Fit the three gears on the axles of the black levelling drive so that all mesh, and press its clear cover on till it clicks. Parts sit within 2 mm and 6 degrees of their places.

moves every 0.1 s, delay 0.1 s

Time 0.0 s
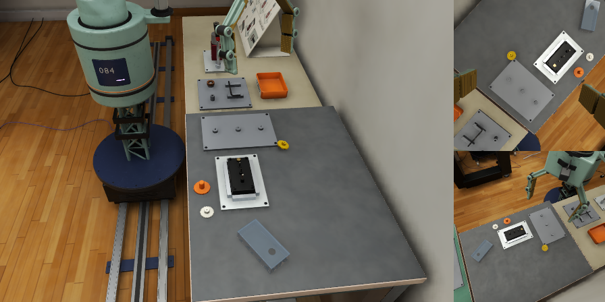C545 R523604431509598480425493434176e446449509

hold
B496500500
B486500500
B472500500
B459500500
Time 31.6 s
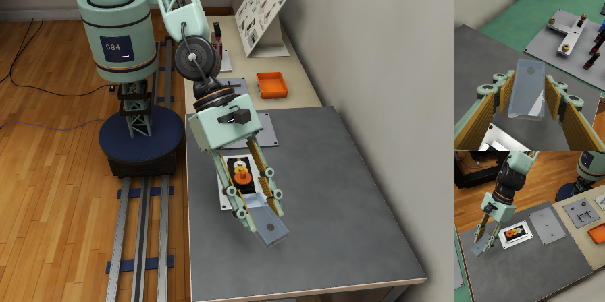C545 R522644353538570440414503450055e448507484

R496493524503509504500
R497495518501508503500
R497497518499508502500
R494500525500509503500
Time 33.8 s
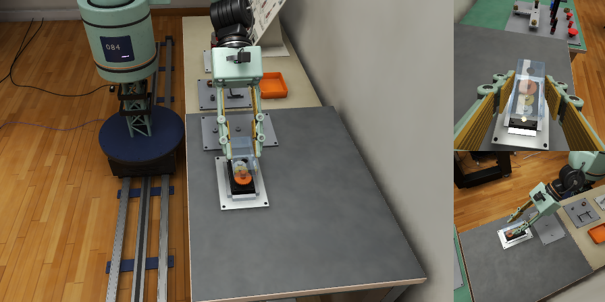C545 R513641394510564424401500487055e463489509

hold
hold
R500505500
R500511500
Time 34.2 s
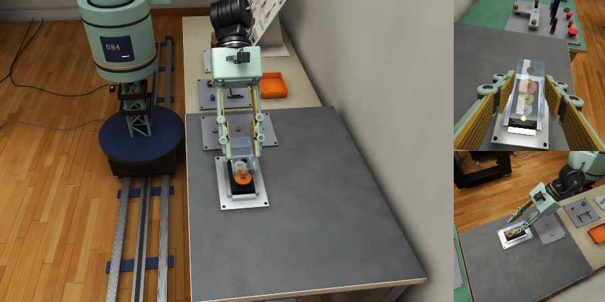C545 R513642394510564424401500487055e463490509

R500514500
R500514501500500499500
R500513501
R500513500500500500500
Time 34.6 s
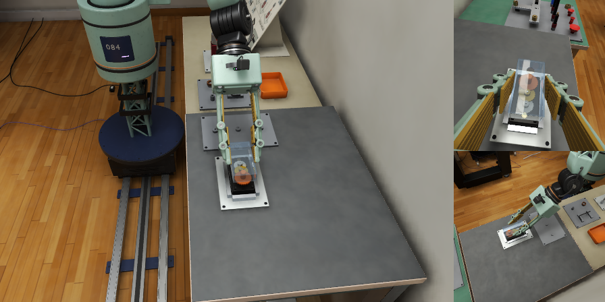C545 R513648394510564424401500487055e465494506

R500512500
R500510500
R500508500
R500506500
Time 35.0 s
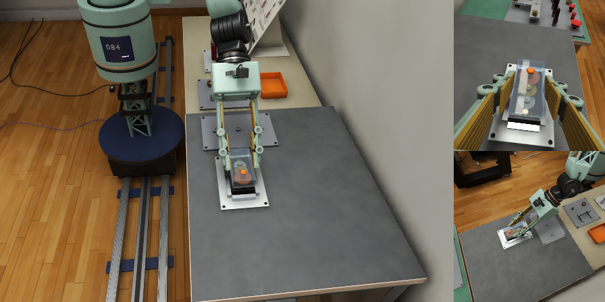C545 R513653394510564424401500487055e466497504

R500504500
hold
R500501500501500500500
hold
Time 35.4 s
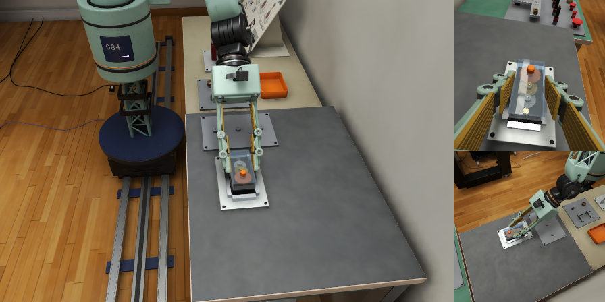C545 R513654394510564424401500487055e467497504

hold
R500504500
R500508500
R500510500
R500512500
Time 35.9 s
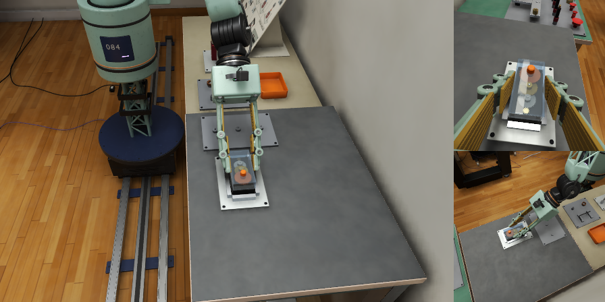C545 R513654394510564424401500487055e467498504

R500512500
hold
R500507500
R500503500
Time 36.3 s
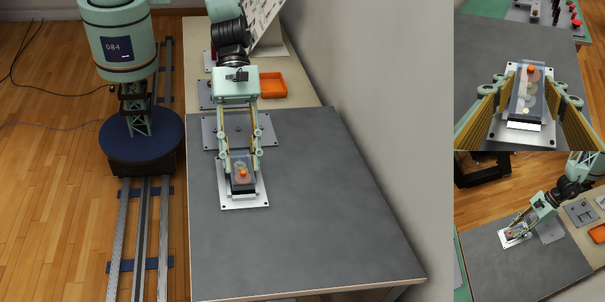C545 R513654394510563423401500487055e467498504

R500499500
R500497500
R500496501
R500497501
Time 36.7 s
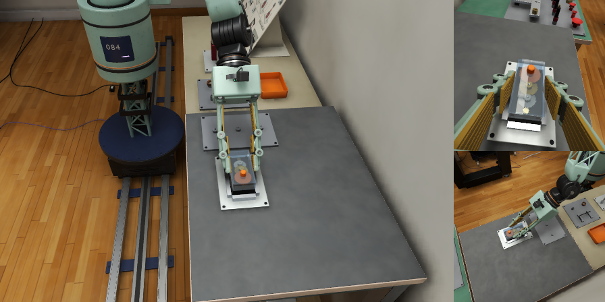C545 R513654394510564424401500488055e467497504

hold
hold
R500500501
R500502501
hold
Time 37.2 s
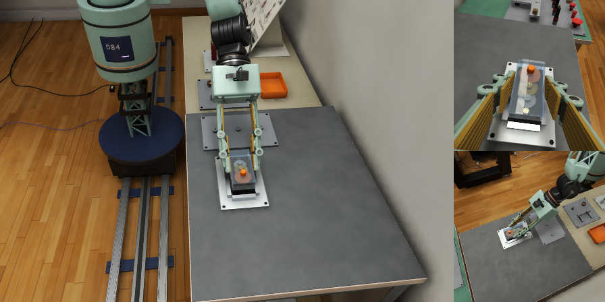C545 R513654394510564424401500487055e467497504

hold
hold
hold
R500500501500500500521
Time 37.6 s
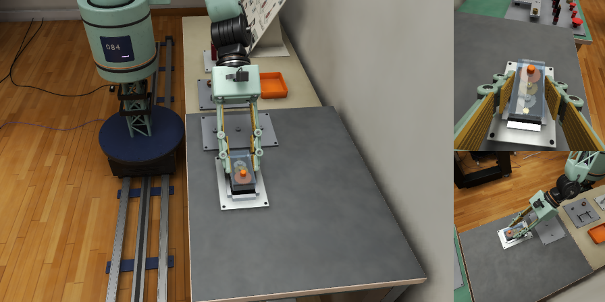C545 R513654394510564424401500487055e467498504

hold
hold
hold
hold
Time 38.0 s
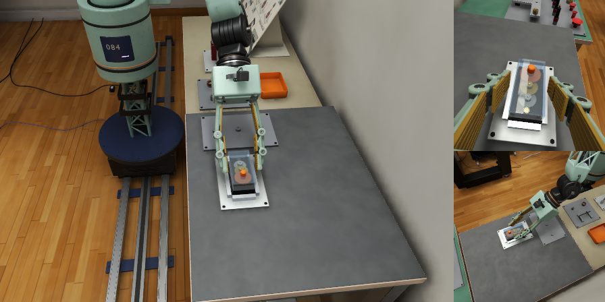C545 R513654395510564424401500487076e467498504

hold
R500495500
R500485500
R498471502
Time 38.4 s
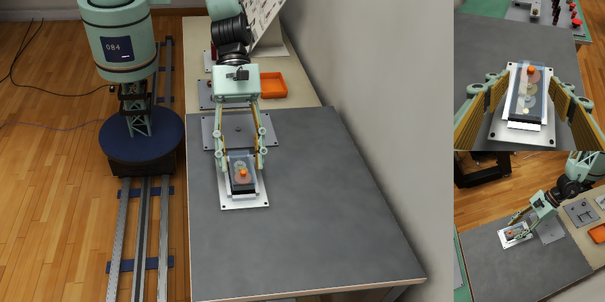C545 R513651394510564424401500487076e466496505

R496458506
R491454514
R486457523
R484467526
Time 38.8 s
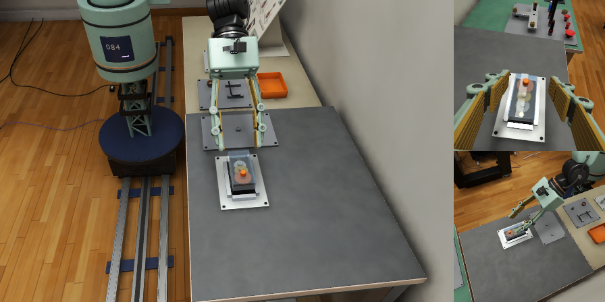C545 R510633400510564424401501487076e458481515

R486479522
R491491514
R496498506
hold
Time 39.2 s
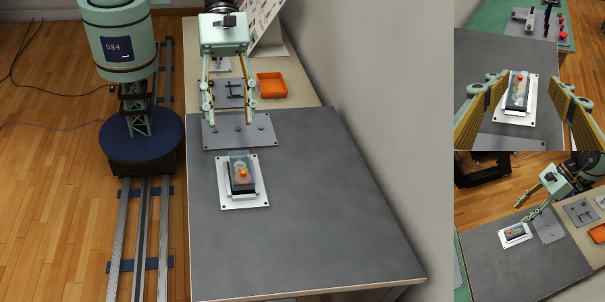C545 R505627407510564424401501487076e454474521

hold
hold
hold
hold
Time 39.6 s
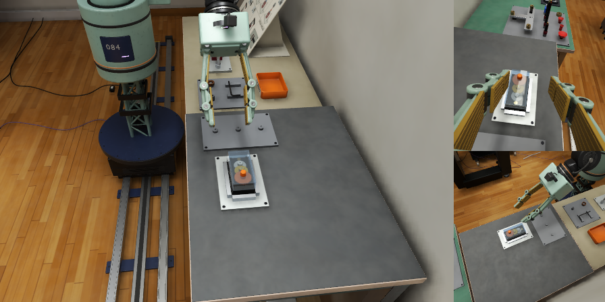C545 R505627407510564424401500487076e455474521

hold
hold
hold
hold
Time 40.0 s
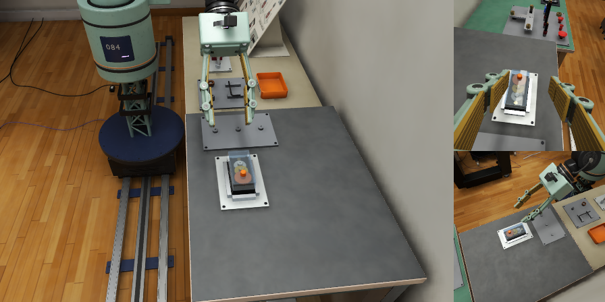C545 R505627407510564424401500487076e455474521

hold
hold
hold
hold
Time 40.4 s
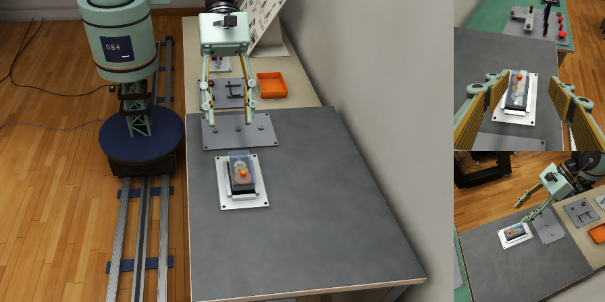C545 R505627407510564424401500487076e455474521

done
